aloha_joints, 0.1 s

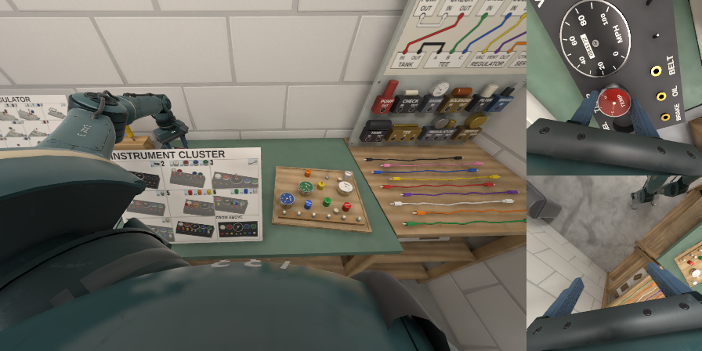R joints 17 120 0 99 122 -102 8, 313 -475 445, 0 0 -100, 0 100 0, 110. L joints 80 61 -116 32 119 -69 46, 433 665 76, 0 -1 -100, -99 17 0, 54. Torso joints 497. Base. Head 31 47. Camera 97 41 575, 58 35 -73, 52 -86 0
[1.398, 1.073, -2.027, 0.553, 2.070, -1.197, 0.804, 0.49, 0.299, 2.102, -0.001, 1.722, 2.134, -1.788, 0.133, 1.00, 0.497, 0.000, 0.000, 0.000, 0.541, 0.821]

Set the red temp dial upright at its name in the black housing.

[1.366, 1.056, -2.014, 0.522, 2.085, -1.190, 0.789, 0.40, 0.300, 2.101, -0.002, 1.722, 2.134, -1.788, 0.133, 1.00, 0.497, 0.000, 0.000, 0.000, 0.540, 0.820]
